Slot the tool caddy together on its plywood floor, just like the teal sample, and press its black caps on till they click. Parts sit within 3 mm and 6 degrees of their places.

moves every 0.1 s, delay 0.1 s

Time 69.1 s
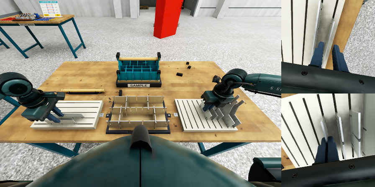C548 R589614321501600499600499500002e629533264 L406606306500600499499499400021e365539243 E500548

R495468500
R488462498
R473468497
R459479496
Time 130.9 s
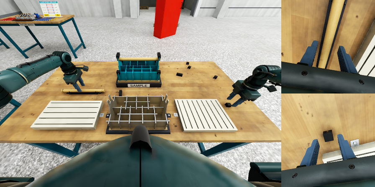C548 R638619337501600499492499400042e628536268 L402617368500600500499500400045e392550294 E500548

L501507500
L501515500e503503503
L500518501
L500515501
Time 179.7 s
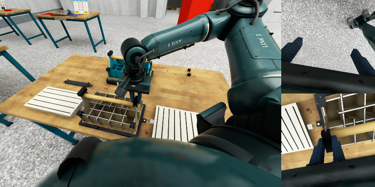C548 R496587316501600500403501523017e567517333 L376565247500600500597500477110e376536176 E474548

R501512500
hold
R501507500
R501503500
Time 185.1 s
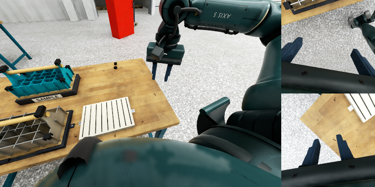C548 R520565328501600500403501523037e598518318 L376564247500600500597500477110e377536179 E474548

B485464430
B484464429
B484463428
B484463428
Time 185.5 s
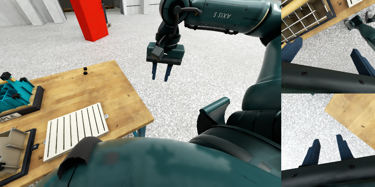C548 R520565328501600500403501523037e594518320 L376564247500600500597500477110e376536176 E474548

B484463429
B484464430
B485465432
B486467435
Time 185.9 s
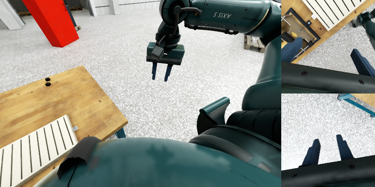C548 R520565328501600500403501523037e594518320 L376564247500600500597500477110e376536176 E474548

B487468438
B487470442
B488472447
B490475453
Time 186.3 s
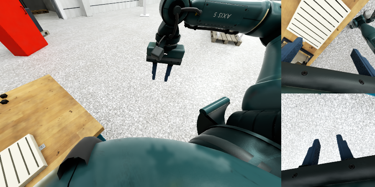C548 R520565328501600500403501523037e598518318 L376564247500600500597500477110e377536179 E474548

B492479459
B493482465
B494485471
B496488478
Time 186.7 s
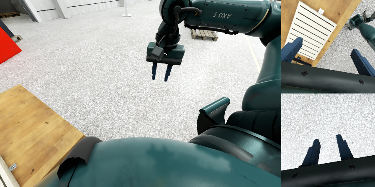C548 R520565328501600500403501523037e594518320 L376564247500600500597500477110e376536176 E474548

B497492485
B499496493
hold
B503499503
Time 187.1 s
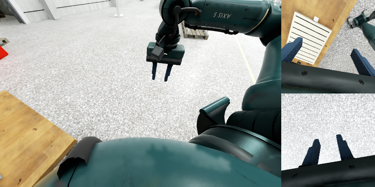C548 R520565328501600500403501523037e594518320 L376564247500600500597500477110e376536176 E474548

B506497505
B509494507
B512492510
B516491512
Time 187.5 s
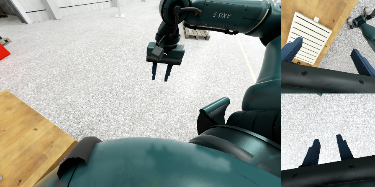C548 R520565328501600500403501523037e594518320 L376564247500600500597500477110e376537176 E474548

B519489515
B521487517
B524486519
B527484521
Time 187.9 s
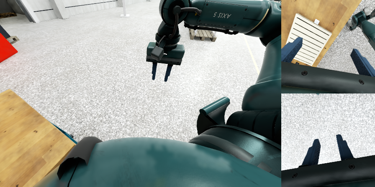C548 R520565328501600500403501523037e594518320 L376564247500600500597500477110e376536176 E474548

B530483524
B532481527
B535480529
B538479530
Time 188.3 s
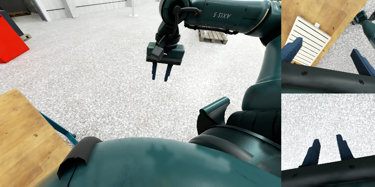C548 R520565328501600500403501523037e594518320 L376564247500600500597500477110e376536176 E474548

B540477532
B543476534
B545475536
B548473538
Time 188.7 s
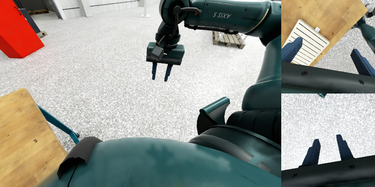C548 R520565328501600500403501523037e593517324 L376564247500600500597500477110e377537177 E474548

B550472540
B551471541
B553470543
B555470544
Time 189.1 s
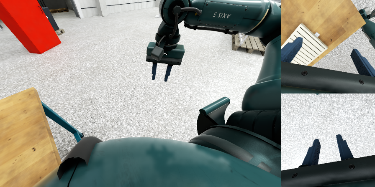C548 R520565328501600500403501523037e593517325 L376564247500600500597500477110e377536177 E474548

B557469545
B559468547
B561467548
B561466549
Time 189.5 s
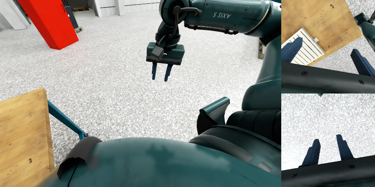C548 R520565328501600500403501523037e594517320 L376564247500600500597500477110e376536176 E474548

B562466549
B564465550
B565465551
B565464552
